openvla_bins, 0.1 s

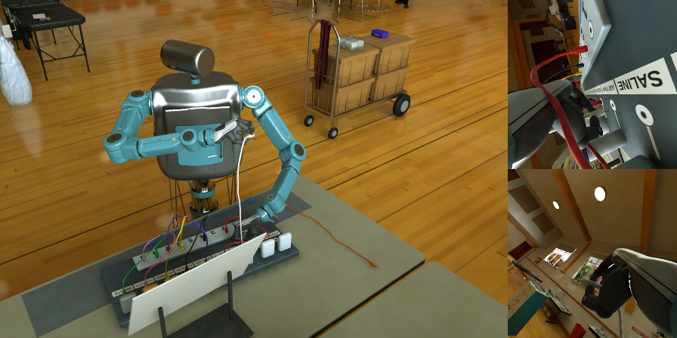R -3 -115 1581, 90 38 22, 44 -76 -48, 1, tips 17 34 107, 19 56 108, 7 45 63. L -48 306 1725, -16 90 -41, 98 10 -15, 1, tips 17 -34 106, 19 -55 108, 7 -45 63. Base. Camera 1244, 0 -85 -53

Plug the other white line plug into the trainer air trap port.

128 130 129 128 128 128 0 128 128 128 128 128 128 128 128 128 126 129 129 128 128 128 0 128 128 128 128 128 128 128 128 128 128 128 128
